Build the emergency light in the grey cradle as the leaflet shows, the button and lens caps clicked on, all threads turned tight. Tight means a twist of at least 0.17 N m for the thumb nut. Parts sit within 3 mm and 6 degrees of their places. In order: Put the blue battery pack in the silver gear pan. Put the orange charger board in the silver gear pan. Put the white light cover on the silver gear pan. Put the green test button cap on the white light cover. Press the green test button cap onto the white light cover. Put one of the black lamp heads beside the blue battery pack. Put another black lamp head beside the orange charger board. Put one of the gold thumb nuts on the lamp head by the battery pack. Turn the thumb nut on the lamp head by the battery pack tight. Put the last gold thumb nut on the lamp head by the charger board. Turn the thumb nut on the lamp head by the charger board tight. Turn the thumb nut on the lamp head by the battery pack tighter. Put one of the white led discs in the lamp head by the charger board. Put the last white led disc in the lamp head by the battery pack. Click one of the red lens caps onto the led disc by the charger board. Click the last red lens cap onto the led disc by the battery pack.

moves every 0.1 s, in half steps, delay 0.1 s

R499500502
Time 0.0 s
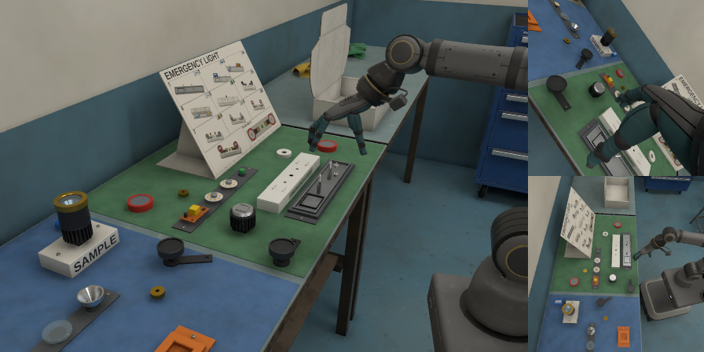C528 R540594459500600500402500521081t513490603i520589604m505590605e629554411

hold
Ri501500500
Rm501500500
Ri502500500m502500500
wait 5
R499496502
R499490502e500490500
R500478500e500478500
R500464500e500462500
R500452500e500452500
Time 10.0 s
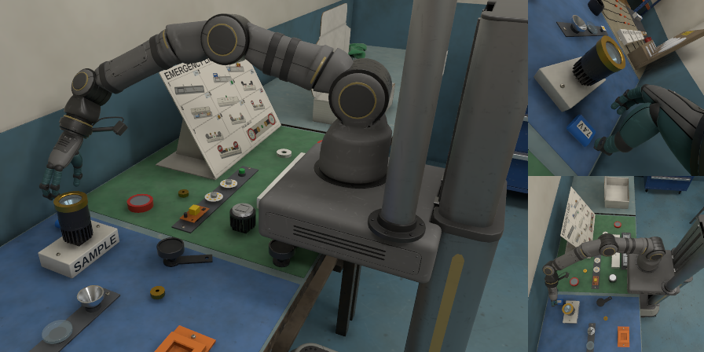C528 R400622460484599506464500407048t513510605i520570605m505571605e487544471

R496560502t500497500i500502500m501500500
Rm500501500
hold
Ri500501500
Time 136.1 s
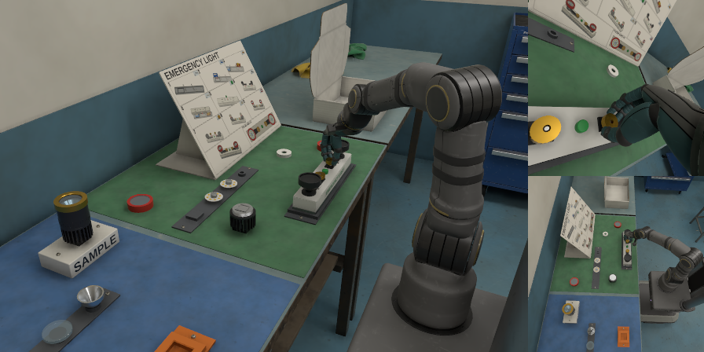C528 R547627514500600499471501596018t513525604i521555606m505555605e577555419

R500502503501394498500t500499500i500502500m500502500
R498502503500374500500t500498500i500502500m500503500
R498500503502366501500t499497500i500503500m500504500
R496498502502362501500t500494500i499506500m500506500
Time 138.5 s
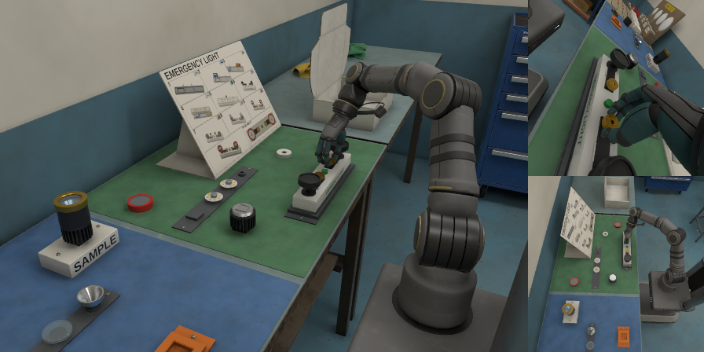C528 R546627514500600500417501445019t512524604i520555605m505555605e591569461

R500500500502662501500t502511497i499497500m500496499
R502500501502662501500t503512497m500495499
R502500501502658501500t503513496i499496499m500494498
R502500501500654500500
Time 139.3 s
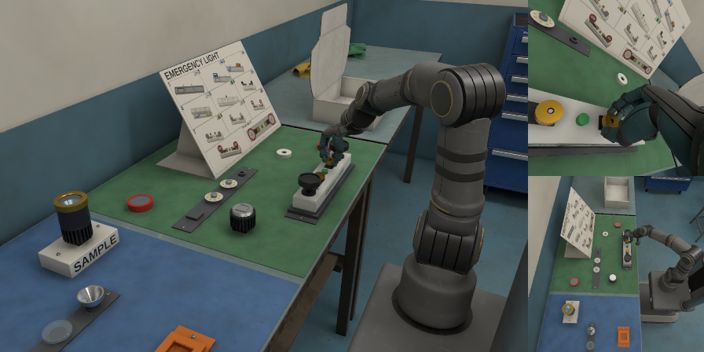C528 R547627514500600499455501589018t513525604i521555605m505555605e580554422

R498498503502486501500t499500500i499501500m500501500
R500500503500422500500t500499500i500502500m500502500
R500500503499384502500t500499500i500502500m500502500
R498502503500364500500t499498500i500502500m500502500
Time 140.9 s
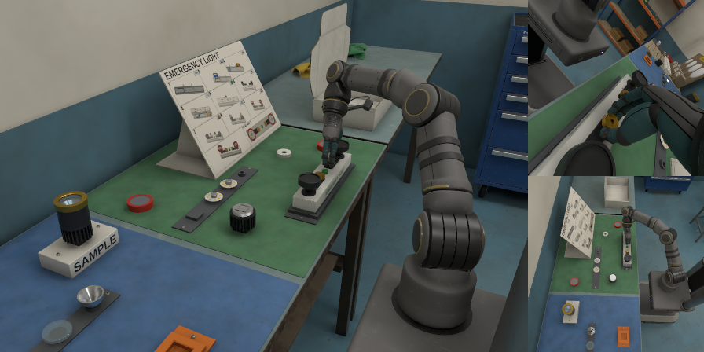C528 R546628514500600500465500406021t513523604i520557605m505557605e586577469

Rt500512497i500495500m500494499
Ri500496500
R497498498501526498500i500496499
R497498498501572498500
R497498498500618500500
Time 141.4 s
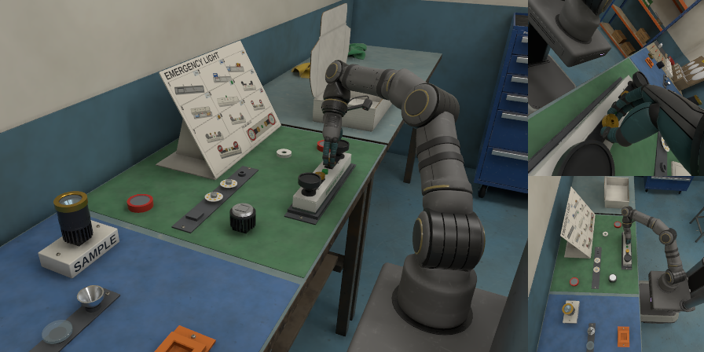C528 R546628514500600500464500407019t514524604i520555605m506555605e586577469

R498498499500646500500
R498498499499658502500
R498498499502662501500
R500500500502664501500
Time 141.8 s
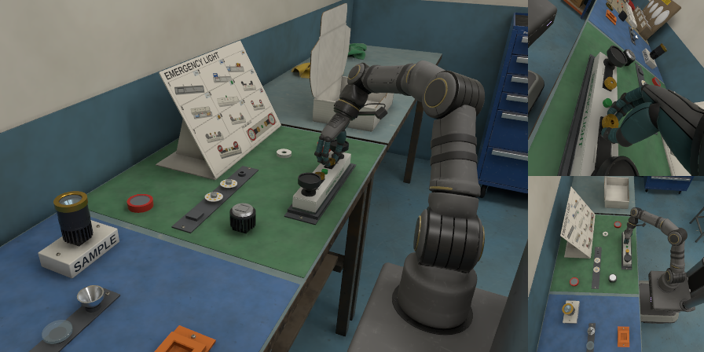C528 R546627514501600500413501450019t512524604i520554604m506555605e592567457

R500500500502664501500
R502500501500660500500
R502500501500656500500
R502498501502648501500t503514496i499496499m499494498
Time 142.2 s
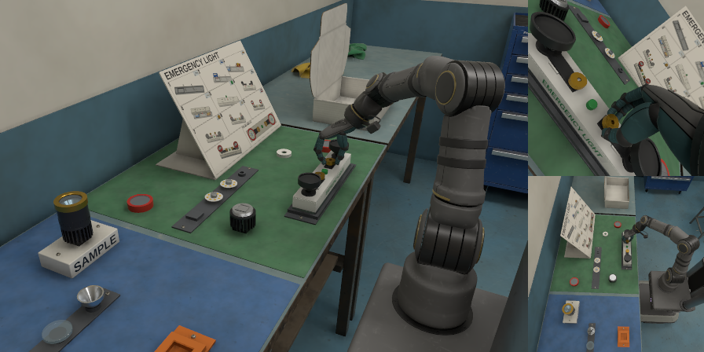C528 R546628514501600500407501536018t511524604i520554604m506555605e587556435

R500498500503640502500e438498410
R500498500503630502500t503511497
R500500503502570501500t501504499i500498499m500497499
R499500502502494501500t499499500i500499500m501500500
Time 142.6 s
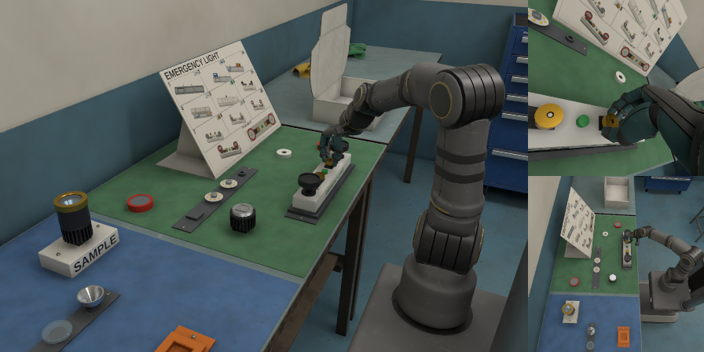C528 R546627513500600500459500591018t513525604i520556605m505556605e578555419

R499500502500424500500t499498500i500501500m501501500
R499500502500384500500t499498500i500502500m501502500
R498500503500364500500t499498500i500502500m500503500
R496500502502352501500t499495500i500504500m500505500
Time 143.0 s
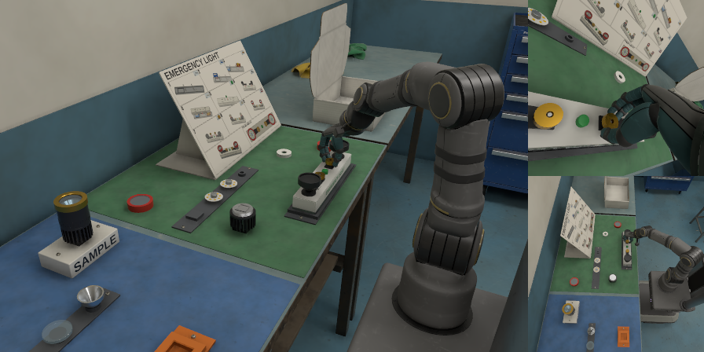C528 R547627513501600500444501583022t512523604i520558605m506557606e580554422

R498500503502342501500t500495500i500504500
R499500502500340503500
R502500501499338502500t501497500e550562644
R502500501500338500500
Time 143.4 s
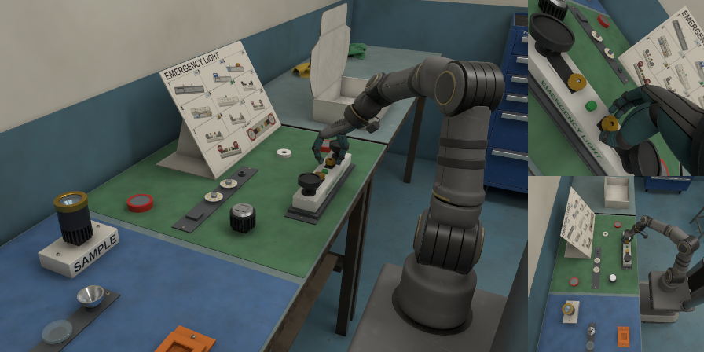C528 R546627514501600500401501515031t512518604i520561605m506562606e589558440

R503500500500338500500t501504500i500498500m500496499
R502500501500340500500t500510500i500493500m500491499
R500502500498348499500t500511500i500489500m500489500
R500502500498390499500t500501500i499500500m499500500
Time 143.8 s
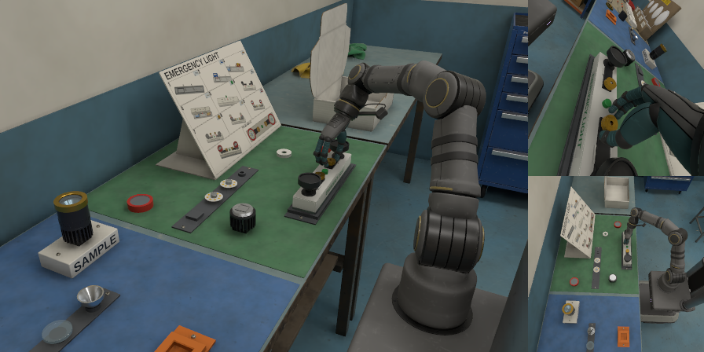C528 R546627514500600501426500433026t513520604i520560605m506559605e591570461

R498500499t500503498i499502499m500501499
R498500499498476499500t500509497i499501499m500499498
R498498499t500512496i499497499m500496498
hold
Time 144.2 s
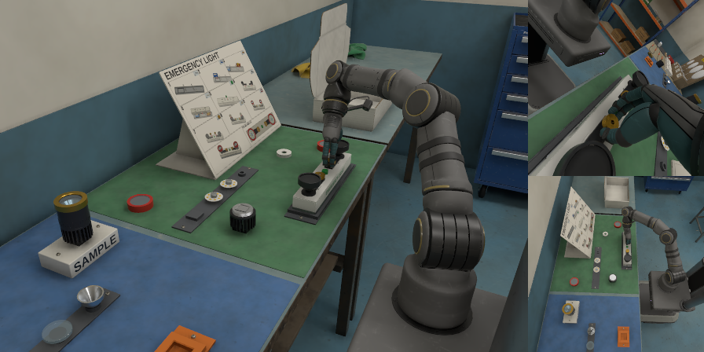C528 R546628514500600500465500406021t514523604i520557604m505556604e586577469

Rt500512497i500496500m500495499
R497498498500526500500t500511497
R495498496502574501500
R497498498502620501500
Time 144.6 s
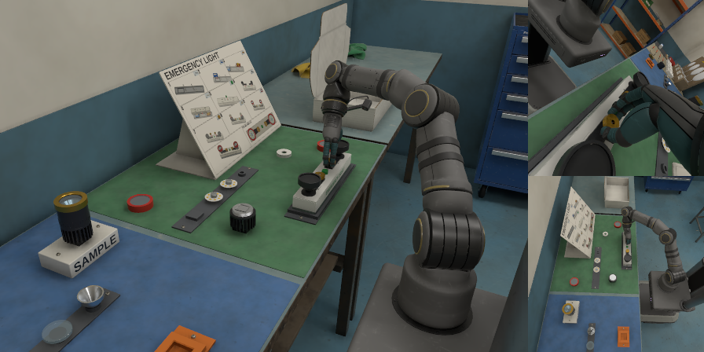C528 R546628514500600500465500406019t514524604i520555605m506555604e586578469

R497498498500648500500
R496498499500660500500t500512497
R497498500500664500500
R497498500500664500500
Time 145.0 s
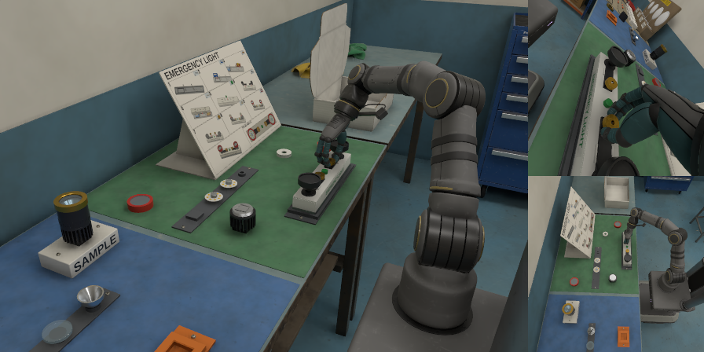C528 R546628514500600500414500450019t513524604i520554605m506555605e592567457

R500500500500664500500
R502500501502662501500t502513496
R502500501502658501500
R502498501502652501500t502514496i499497499m499494498
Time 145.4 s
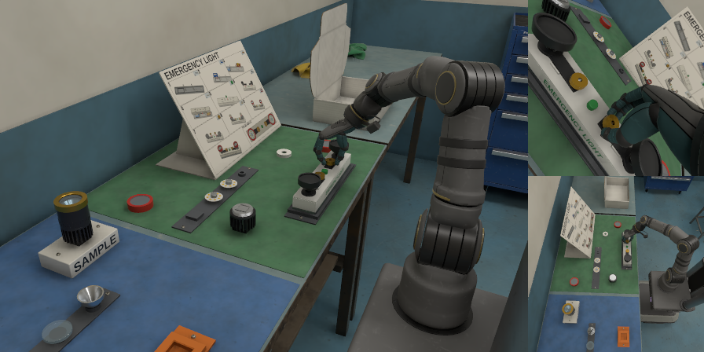C528 R546628513501600499406501535019t513524604i520554605m506555605e587556435

R502496501503644502500t502513497i499496499m499493498e435496408
R499496502504630501500t501510498m499493498e419506426
R500498503504568501500t500504499i500498499m500497499
R499500502502490501500t500499500i501500500m501500500
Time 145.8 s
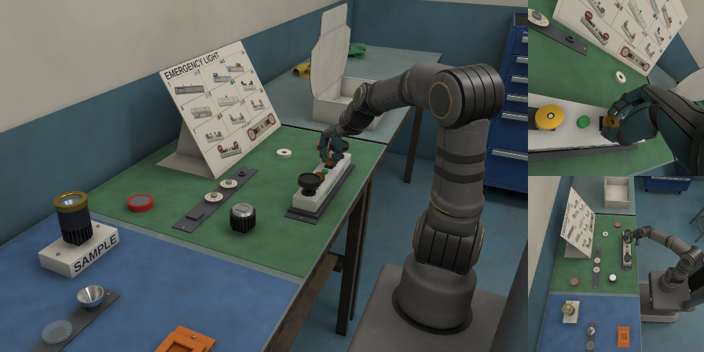C528 R546627513500600500459500591019t513525604i520556605m505556605e578555419

R500500503499420502500i500501500m501501500
R499502502498380499500t500499499i500502500m500502499
R499502502500362500500t499498499i500502500m500503499
R496502502502350501500t499496500i500504500m500505500
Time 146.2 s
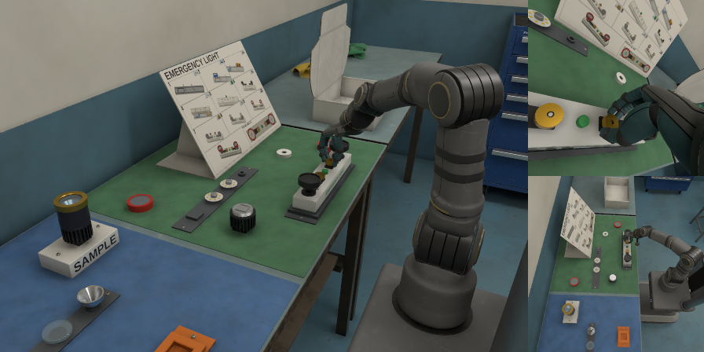C528 R546627513500600499443501582022t514523604i520557605m506558605e580554422

R499500502502344501500i500503500m500503500
R499500502500340503500
R502500501500338500500t500499500
R502500501500338500500
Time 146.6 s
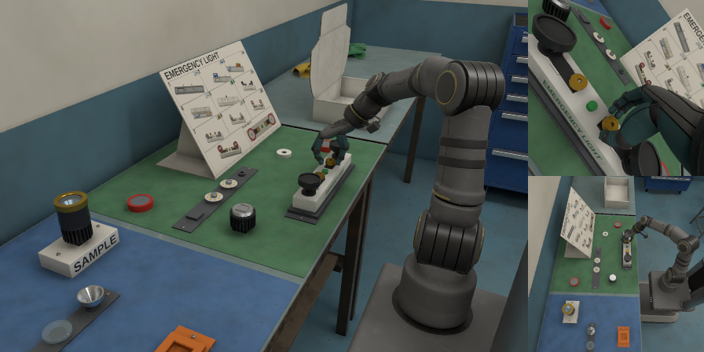C528 R546627513501600500401501513029t513519604i520560605m506561605e589558440

R502502501500338500500i500498500m500498500
R500502500498340499500t500499500i500492500m500492500
R502502501498352499500t500500501i500496501m500496501
R500500500498394499500t500506500i499500500m499500500
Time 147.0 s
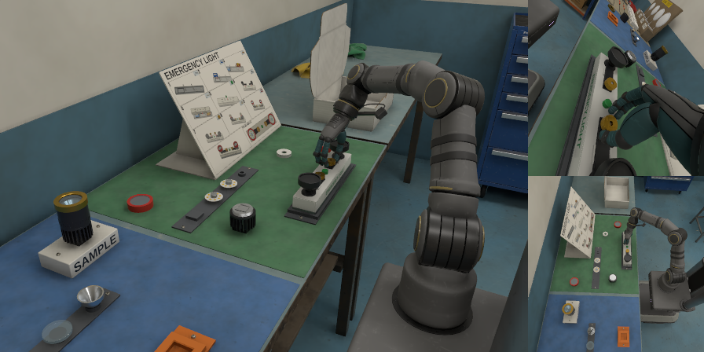C528 R546628514500600501428500431027t513519604i520558605m506559605e591570462

Rt500502500i500498500m500499500
Rt500505500i500494500m500495500
Rt500499500i500495500m500496500
Ri500500499m500495500
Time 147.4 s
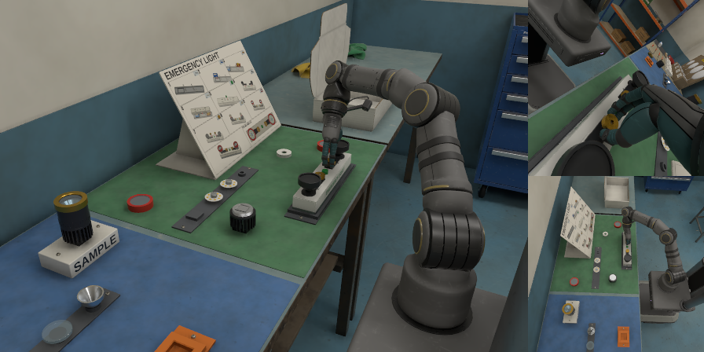C528 R546628514500600500466500406022t513521604i520555606m505556605e586577469

Rt500505499i499497499m500499499
R500500500500530500500t500511498i499495499m500498499e521488489
R500500500500578500500t501513497i499493499m500496498
R500498500500622500500t500510498
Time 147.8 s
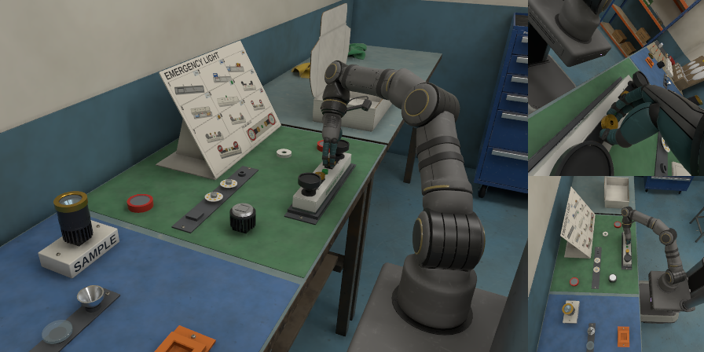C528 R546628514500600500460500408019t513522604i520553606m505554605e588576468

R498498499500648500500t501510498
R500498500500658500500i499494498
R500498500500662500500t503512497i499494498m499495498
R502500501502662501500t504514496i499494498
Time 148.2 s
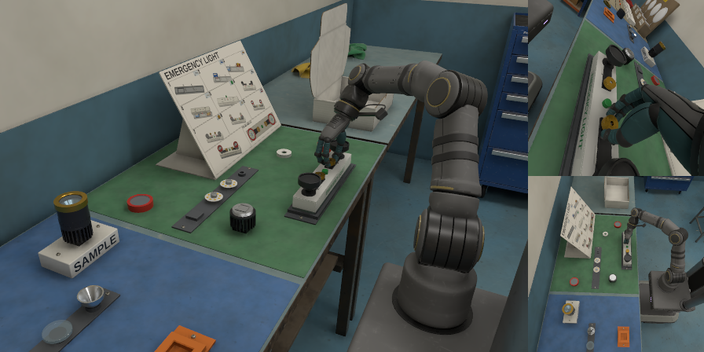C528 R546628513501600500412501452018t511522605i520552606m506553605e593566456

R502500501502662501500t504515496i499494498m500494498
R502500501502660501500
R503500500502654501500i499493498m500494498
R501498498502648501500e440490392
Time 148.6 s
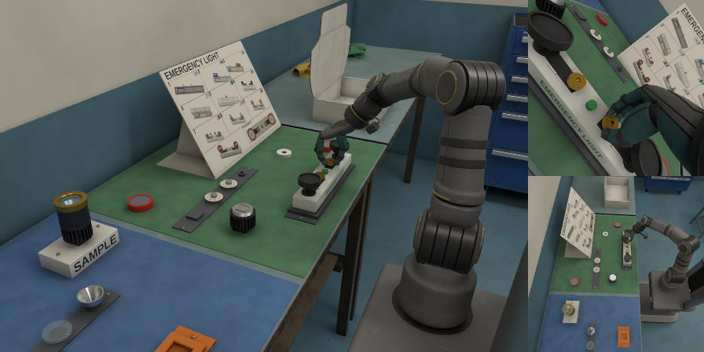C528 R546628514501600500408501538018t511523604i520552605m505553605e587556434

R501496498502642501500e428500410
R500498500502624501500t503509498i498493498m500494498
R498498499503554500500t501503499i499497499m500498499
R497500500501476498500t499499500i500499500m500500499
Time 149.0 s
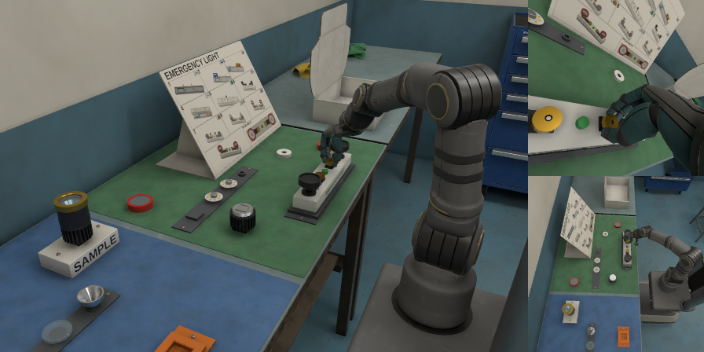C528 R546628514499600500469500595018t513524604i521554606m505554606e575555418

R497500500500408497500t499498500i500501500m500501500
R497500500498374499500t499498500m500501500
R497500500500356500500t499497500i500501499m500502500
R496500502502348501500t500494500i500506499m500506500
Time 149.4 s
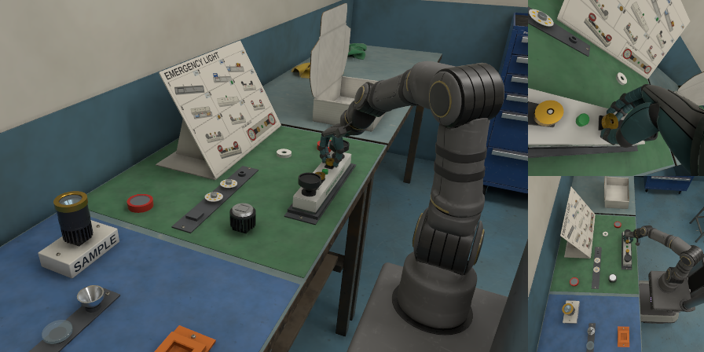C528 R547628514501600499440501580022t512522604i521556606m505556606e581554423

R497500500502342501500i499508499m500507499
R499500502502338501500i499506500m500505500
R500500500499338502500t501499500i499502500m500501500e547568644
R502500501499338502500
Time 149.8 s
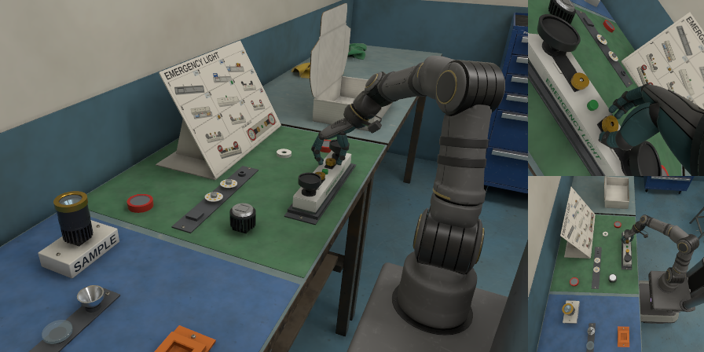C528 R546628513501600500400501509033t512517604i520563605m505563605e590558441

R502502501500340500500t501506500i500495500m500496500
R502502501500340500500t500511500i500490500m500491500
R500502500498358499500t500509500i500490500m500491500
R500500500498404499500t500503499i500500499m500499499
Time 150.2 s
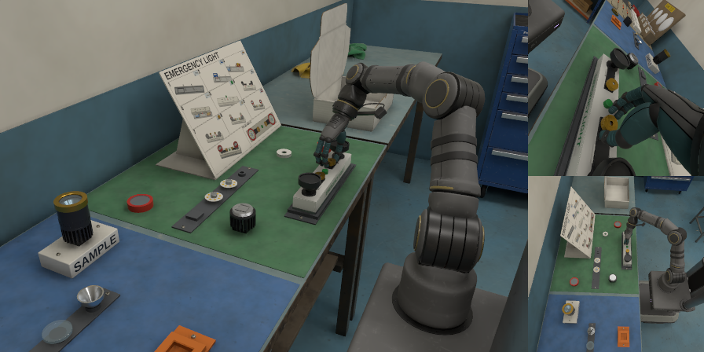C528 R546628514500600501430501428026t513520605i520559605m505559605e592571463

R498498499498450499500t500506498i500501499m500500499
Rt500511496i499499498m500499498
hold
Rt500512497i499495499m500495498
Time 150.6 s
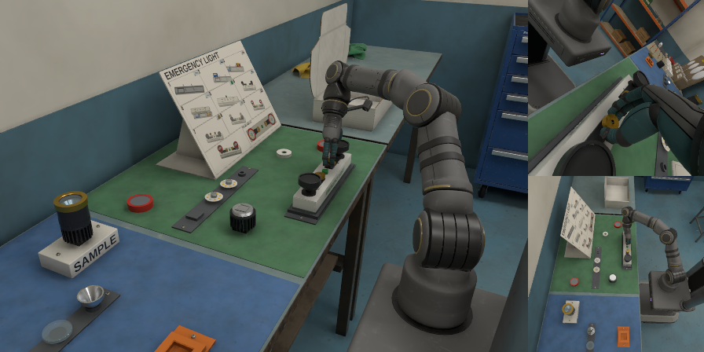C528 R546628514500600500466500406020t514523604i520556604m505556605e587578470

R497498498500504500500m500495499
R497498498500540500500i500496500
R495498496500588500500
R495498496500630500500
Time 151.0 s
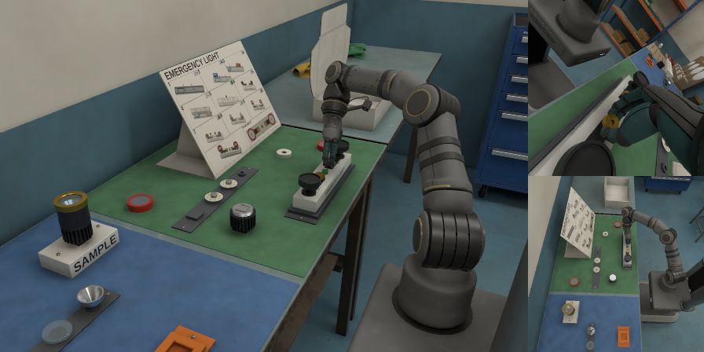C528 R546628514500600500463500407018t514524604i519555604m505555604e587578469

R497498498500654500500
R497498498500662500500
R498498499500664500500t501513496m500497499
R498498499500664500500t502513496
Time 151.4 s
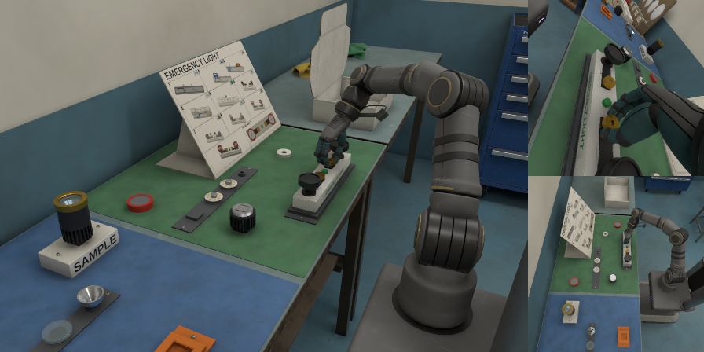C528 R546628514500600500411500455018t512523604i520554605m505554604e593566456

R500500500502664501500i500498499
R500500500502662501500
R500500500502658501500
R500498500502650501500t503512497e436490394
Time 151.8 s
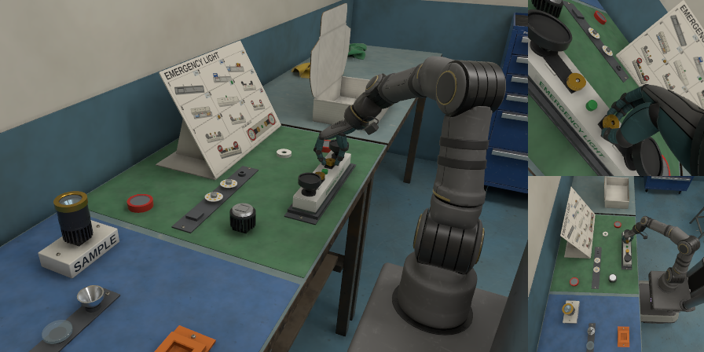C528 R546628513501600500409501540018t512524604i520554604m505555605e586556434

R500496500502642501500
R500498500503618502500t502508498e422508434
R499498502504546501500t500502500i500499500m500498500
R499500502503470500500t500499500i500499500m500500499
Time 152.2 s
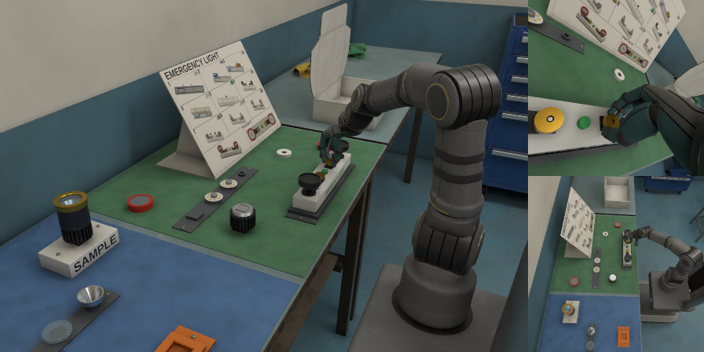C528 R546628513500600499463501593018t512525604i520556605m506557605e577555419

R500500500500406500500t500498500i500501500m500501500
R500502500500374500500t500498500i500502500m500501500
R499502502500358500500t500497500i500502500m500502500
R498500503502348501500t500496500i500503500m500503500
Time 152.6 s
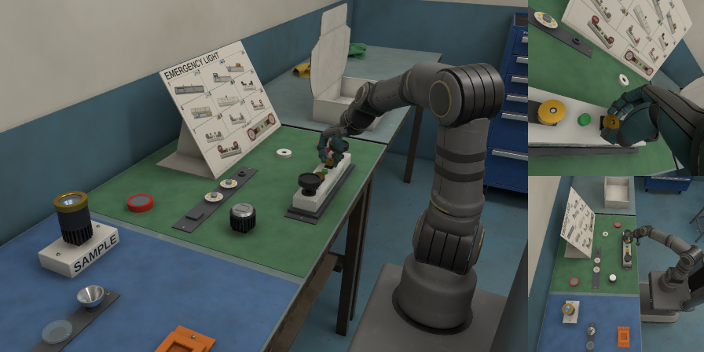C528 R546628513500600499431501572023t512523604i521557605m506558605e583555427

R499500502502342501500i500502500m500503500
R502500501502340501500t500496500i500502500
R502500501502338501500
R502500501500338500500i500501500
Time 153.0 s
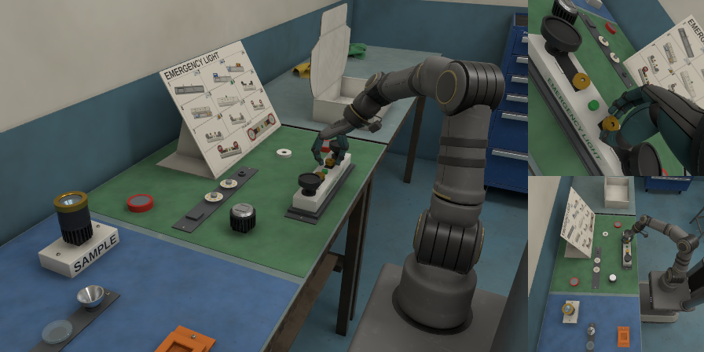C528 R546628513501600500400501506029t512519604i521560605m506561605e590558442

R502500501498338499500t501505501i499496501m500494500
R503502500498340499500t501511501i499490501m500489500
R500500500498364499500t501503500i499499500m500498500
R500500500498410499500t500506498i500499499m500499499
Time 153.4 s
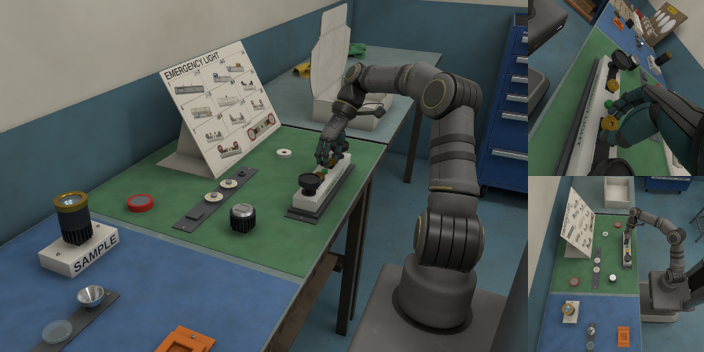C528 R546628513500600501432501426024t513521605i520557606m506557606e591571463

R498500499498454499500t500511496i499499498m500498498
Rt500512496
Rt500513496i500495499m499494498
Ri500495499
